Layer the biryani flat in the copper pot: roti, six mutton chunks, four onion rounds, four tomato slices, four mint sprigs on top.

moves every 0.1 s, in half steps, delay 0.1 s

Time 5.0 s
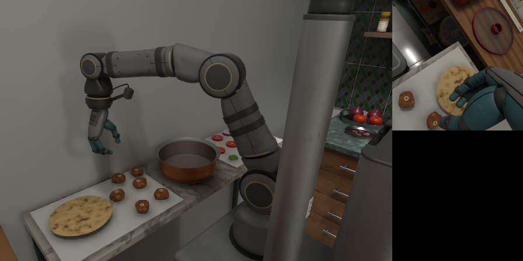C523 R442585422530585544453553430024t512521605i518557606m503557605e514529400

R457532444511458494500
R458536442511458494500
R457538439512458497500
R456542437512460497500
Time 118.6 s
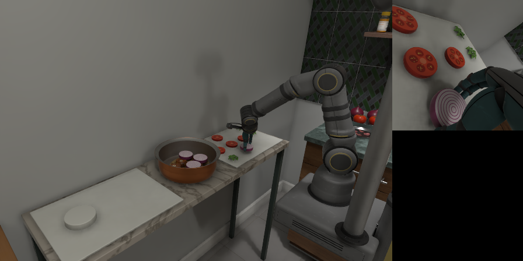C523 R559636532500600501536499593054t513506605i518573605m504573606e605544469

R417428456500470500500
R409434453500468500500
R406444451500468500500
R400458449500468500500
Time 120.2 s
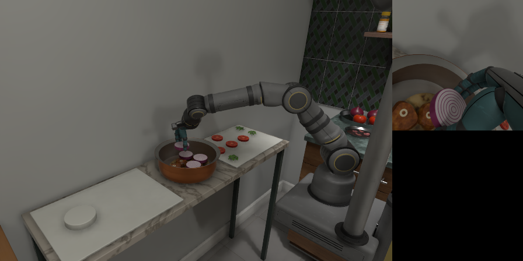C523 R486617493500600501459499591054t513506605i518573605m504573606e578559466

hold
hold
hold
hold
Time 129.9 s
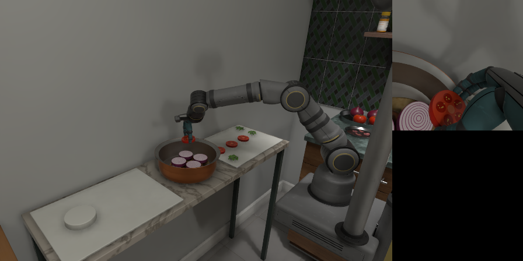C523 R493617508500600502474498597052t513507604i518572605m504571605e579559469

hold
hold
R501498503499500502500
hold
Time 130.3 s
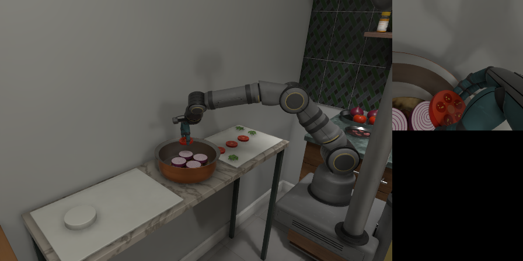C523 R491617506500600501473499596052t513507604i518572605m504571605e578560468

hold
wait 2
R503500503
hold
R503498503
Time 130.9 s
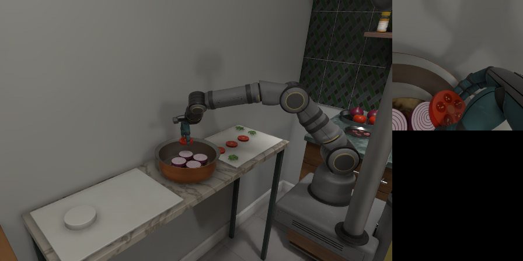C523 R491617506499600501473499596052t513507604i518572605m504571605e578559468

hold
hold
hold
R502514501
R502532501
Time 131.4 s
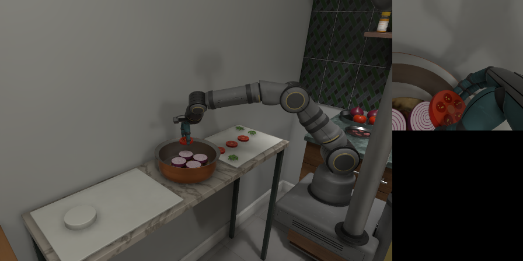C523 R491617506499600501473499596052t513507604i518572605m504571605e578559468

R501552503
R499564502
R502558501
R502542501
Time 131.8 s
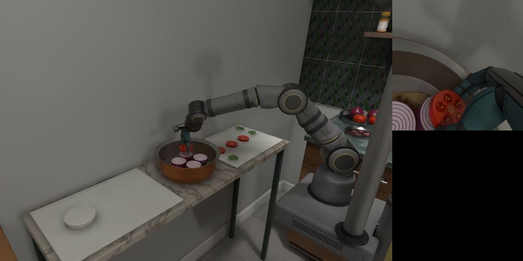C523 R491626506500600501473499596052t513507604i518572605m504571605e577561468

R502522501t500501500i499500500m500501500
Rt500498500i500503500m500504500
Rt500495500i500505500m500506500
hold
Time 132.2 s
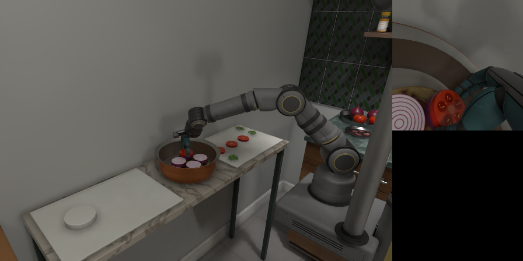C523 R491631506499600501473499596055t513506604i518574605m504573605e576562468

hold
hold
hold
R503484503
R507470508t500498500i500502500m500502500
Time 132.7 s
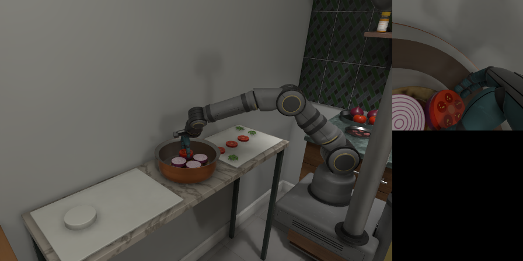C523 R491630506499600501473499596062t513502604i518577605m504577605e576562468

R527452523500510500500
R550442540500520500500t500498500
R571438556500528500500
R584444566500532500500
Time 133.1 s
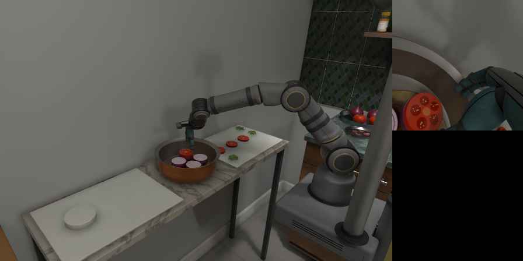C523 R497622511499600501480499598066t513500604i518579605m504579605e579558469

R594458573501534498500
R597472576501534498500
R599488577498534499500
R598500579498534499500
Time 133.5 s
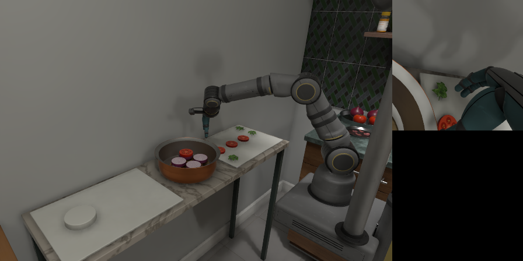C523 R514614524500600502501498600067t513500604i518579605m504579605e588552470

R598508579500534500500
R598514579501534498500
R595516576501532498500
R587516570500530500500
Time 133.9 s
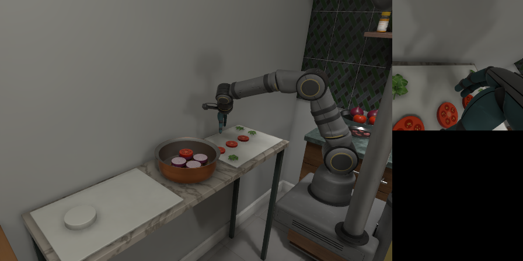C523 R532616538500600501523499597067t513500604i518579605m504579605e593549472

R569512553500524500500
R545508536500516500500
R522504519
hold
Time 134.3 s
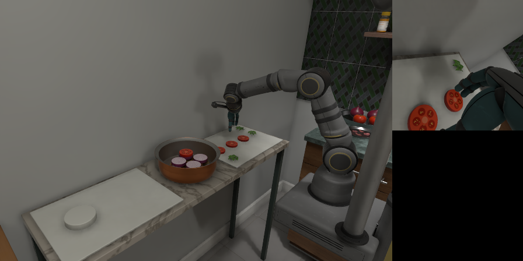C523 R544618547500600501536499593067t513500604i518579605m504579605e595549474

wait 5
R500500500
hold
hold
R502512501
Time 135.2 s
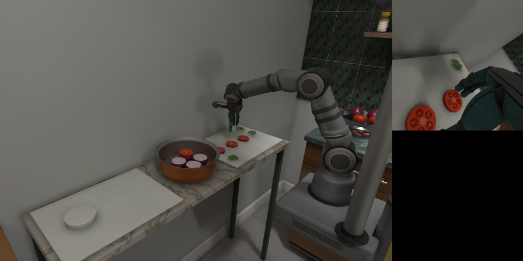C523 R544619548500600501536499593067t513500604i518579605m504579605e595549475

R502528501
R501558503
R501580503
R501584503e477518518
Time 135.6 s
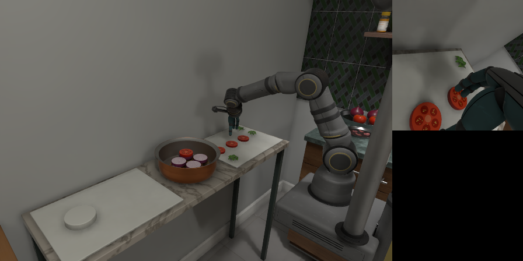C523 R544625548500600501536499593067t513500604i518579605m504579605e594550475

R501574503500502500500
R501554503
R502538501
R502520501
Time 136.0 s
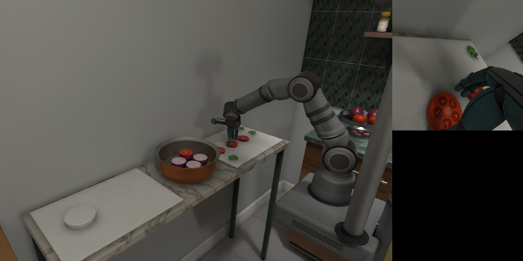C523 R544638548501600501537499593067t513500604i518579605m504579605e590553478

hold
hold
Rt500503500i500498500m500497500
Rt500505500i500495500m500495500
Rt500505500m500495500
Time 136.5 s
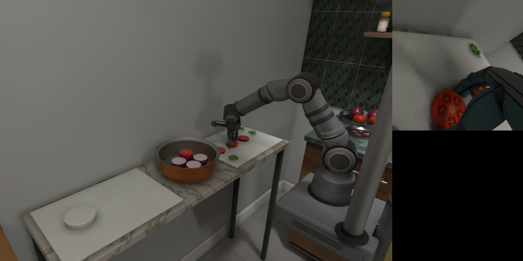C523 R544640548501600501537499593064t513501604i518578605m504577605e589554478

Rt500505500i500495500m500495500
Rt500505500i500495500m500495500
Rt500502500i500499500m500499500
Rt500503500i500499500m500499500
Rt500503500i500499500
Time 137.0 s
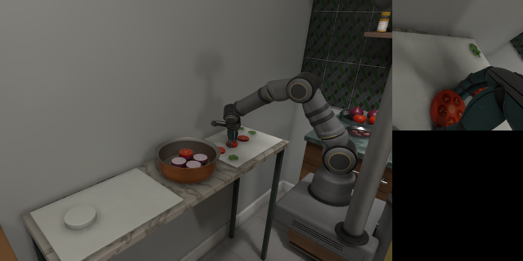C523 R544640548501600501537499593054t513506604i518573605m504572605e589554478

Ri500498500
Rt500503500
hold
Rt500503500
R500498500
R500486500
R495472496500498500500i500498500
R483454479500492500500t500503500
R466440458500486500500
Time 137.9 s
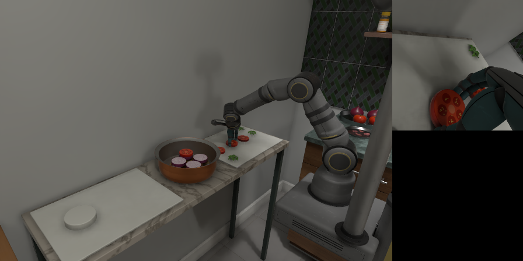C523 R544638548500600501537499593053t513506604i518572605m504572605e590553478

R451432439500480500500m500498500
R440432427500476500500
R437436421500476500500
R434442418498476499500i500498500
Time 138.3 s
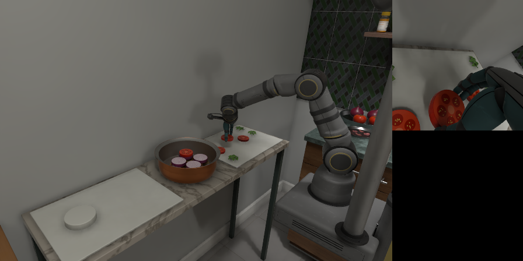C523 R536626538500600502526498597053t513507604i518572605m504572605e593550473

R431454414498476499500
R428468411498474499500
R425482407500474500500
R425492407500474500500
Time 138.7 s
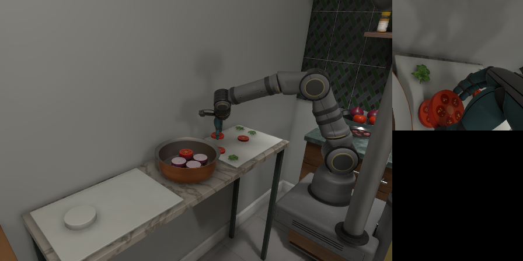C523 R523617522501600501511499599052t513507604i518572605m504571605e594549469

R430498412500476500500
R436500419499478502500
R451500439499484502500
R466500458499488502500
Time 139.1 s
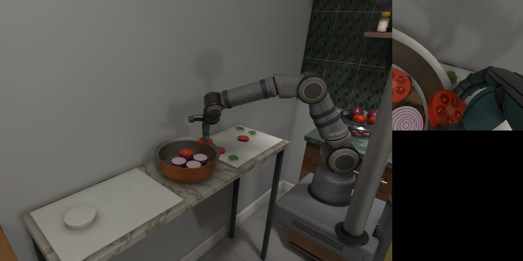C523 R510616505500600502495498600052t513507604i518572605m504571605e589551466

R482500481
hold
hold
hold
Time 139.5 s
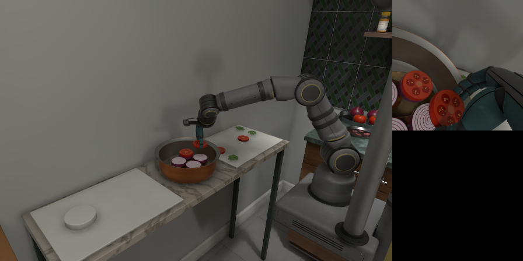C523 R505617500500600502490498599052t513507604i518572605m504571605e587552464

hold
hold
R503498503
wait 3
R501514503
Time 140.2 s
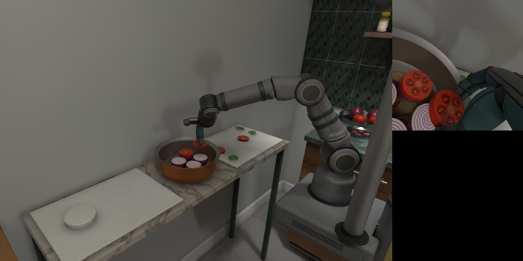C523 R505617500500600501490499599052t513507604i518572605m504571605e587552465

R502530501
R502552501
R502564501
R501558503
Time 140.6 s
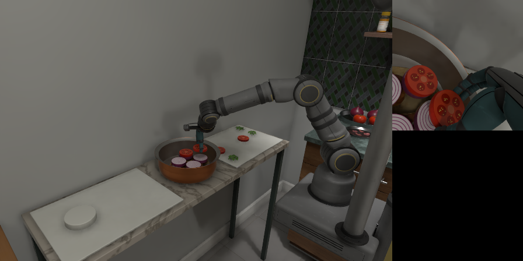C523 R506623500500600501490499599052t513507604i518572605m504571605e586553465

R501542503t500503500
R502522501t500501500i500499500m500501500
R502508501t500498500i500503500m500504500
Rt500495500i500505500m500505500
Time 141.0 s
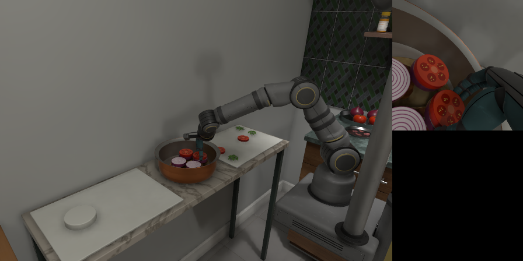C523 R506630500500600501490498599053t513506604i518572605m504572605e584554465

Rt500495500i500505500m500505500
Ri500503500
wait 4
R501488503
R503472503t500498500i500502500m500502500
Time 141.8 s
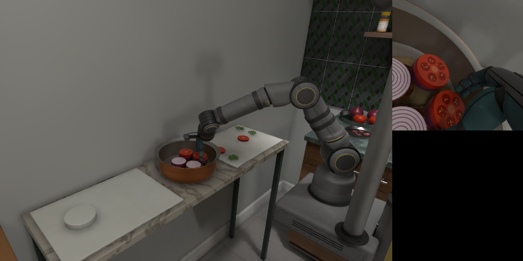C523 R506630500500600501490499599063t513501604i518577605m504577605e584554465

R512446516500504500500
R526432536500510500500
R543436561500514500500
R558454581500516500500
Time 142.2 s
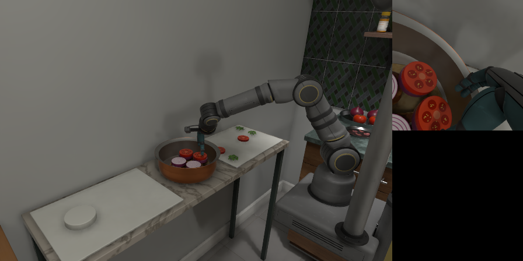C523 R507622502500600502492498600067t513499604i518579605m504579605e587552465

R567478591500518500500
R571496595500518500500
R568506592500516500500
R563508585501516498500
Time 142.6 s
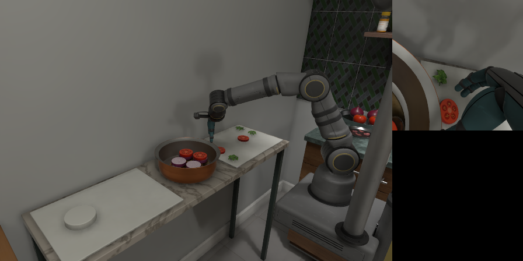C523 R519617518499600501503499600067t513499604i518579605m504579605e593549468

R547506567501512498500
R532504545500508500500
R516502523
R509500510500502500500
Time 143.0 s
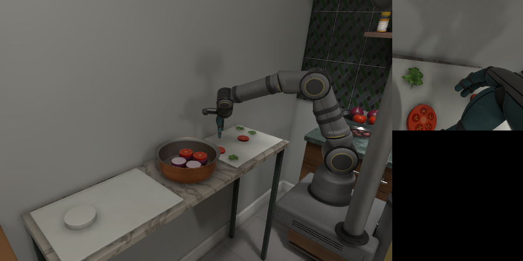C523 R528618531500600502511498599067t513499604i518579605m504579605e595548471

hold
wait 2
R500500500
hold
R498500499
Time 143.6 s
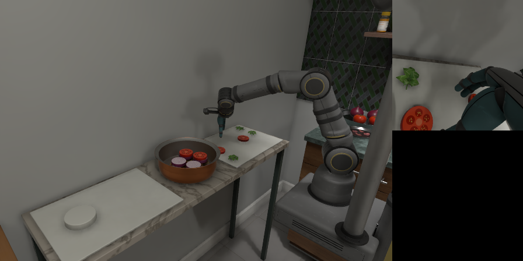C523 R529618532500600502512498599067t513499604i518579605m504579605e595548471

R498500499
hold
hold
hold
R500512500
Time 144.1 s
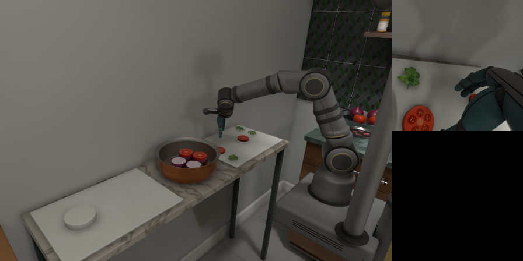C523 R529619531500600502512498599067t513499604i518579605m504579605e595548471

R500530500
R498558499
R496580500
R496584500
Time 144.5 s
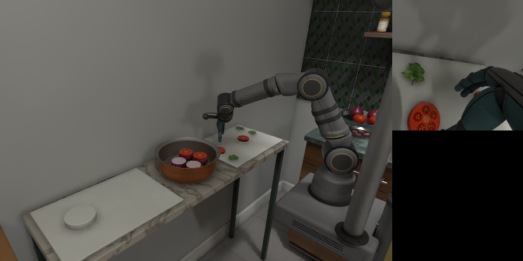C523 R528625531500600502512498599067t513499604i518579605m504579605e594549471

R498574499
R500554500
R502538501
R502520501
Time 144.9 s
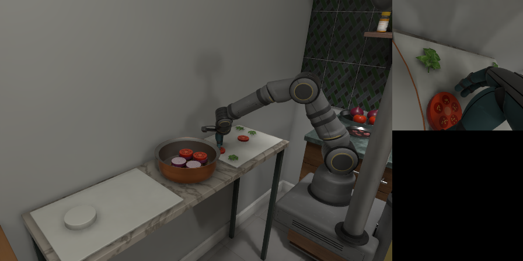C523 R528638531500600502512498599067t513499604i518579605m504579605e588552472

R502508501
hold
Rt500504500i500498500m500497500
Rt500506500i500495500m500495500
hold
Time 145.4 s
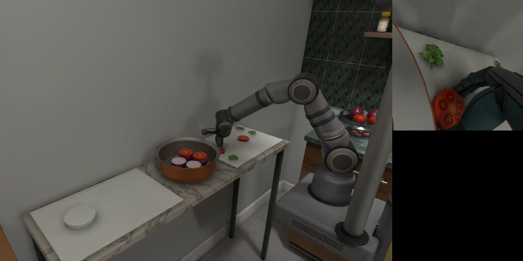C523 R528640531500600502512498599066t513500604i518579605m504579605e587553473

Rt500506500i500495500m500495500
Rt500505500i500495500m500495500
Rt500501500i500499500m499500500
Rt500503500i500498500m500499500
Rt500504500
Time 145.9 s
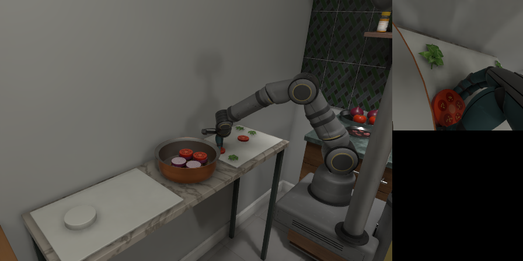C523 R528640531500600502512498599054t513506604i518573605m503573605e587553473

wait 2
R499488502
R498470499500498500500i500498500
R495442491500492500500
R488418482500482500500
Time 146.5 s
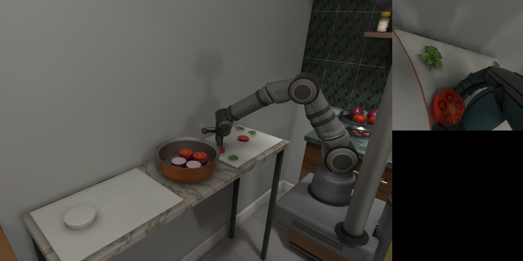C523 R528638531500600502511498599053t513507604i518573605m504572605e588553472

R480404467500474500500
R472402455500468500500
R461420436498466499500
R448444420498466499500
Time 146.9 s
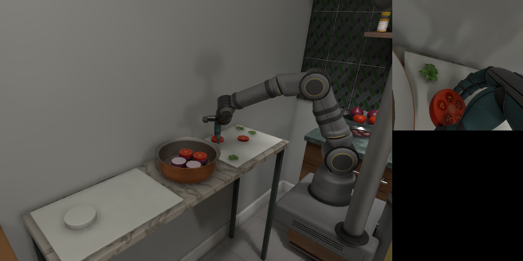C523 R524622526500600502497498600053t513507604i518573605m504572605e595548469

R441474408500466500500
R437492402500466500500
R437502400500464500500
R437506402500466500500
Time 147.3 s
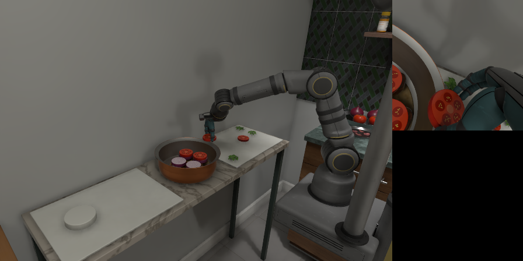C523 R514615509500600502475498597053t513507604i518573605m504572605e597547466

R439506405499466502500
R445506412497470501500
R460504434497476501500
R473502457500484500500
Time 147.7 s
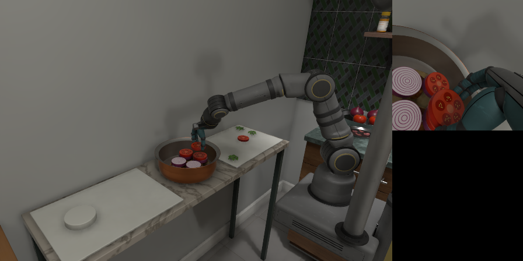C523 R503616491499600502455498589053t513507604i518573605m504572605e593548463

R486500478
hold
hold
hold
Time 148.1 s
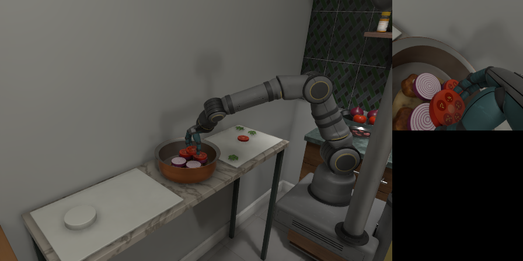C523 R499617485500600502449498586053t513507604i518573605m504572605e591549463

hold
hold
R502498505
hold
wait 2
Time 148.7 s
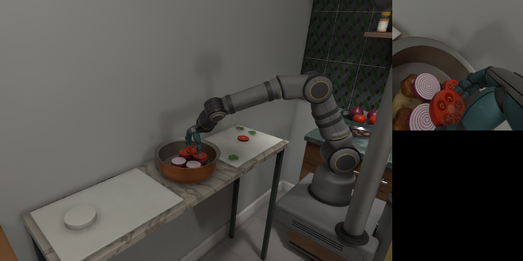C523 R499616486499600502449498586053t513507604i518573605m504572605e591549463

R501514503
R501532503
R501552503
R502564501
R502558501
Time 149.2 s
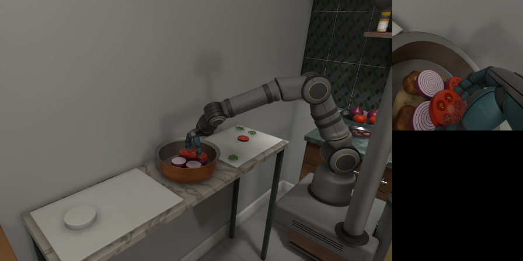C523 R499621486499600502449498586053t513507604i518573605m504572605e590550463

R502542501
R502522501t500501500i500499500m500501500
Rt500497500i500502500m500503500
Rt500495500i500504500m500504500
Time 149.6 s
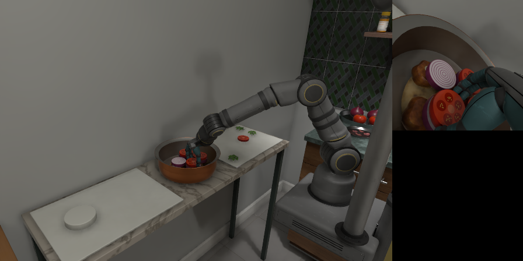C523 R499630486500600502449498586053t513507604i518573605m504572605e587552462

Rt500494500m500504500
Rt500496500
hold
hold
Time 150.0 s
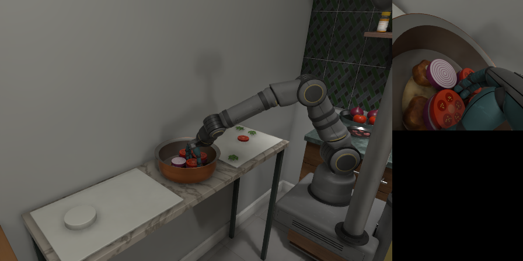C523 R499630486499600502449498586063t512501604i518577605m504577605e587552462

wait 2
R501486503
R505474509t500498500i500502500m500502500
R522460529500508500500
R542456554500518500500
R560458577500526500500
